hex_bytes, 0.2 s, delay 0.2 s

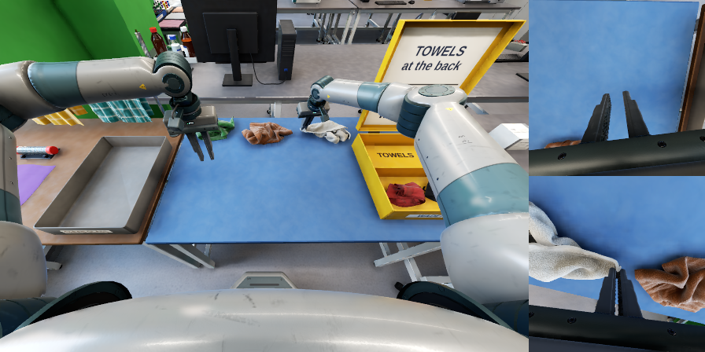R 200 585 722, -6 94 34, -99 0 -17, 5. L -193 441 397, 0 100 0, -99 0 -17, 22. Base. Head 0 54. Camera 654, 0 82 58, 100 0 0

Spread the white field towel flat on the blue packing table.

84784467980287786EF7F800800800800800800D32800800800800800
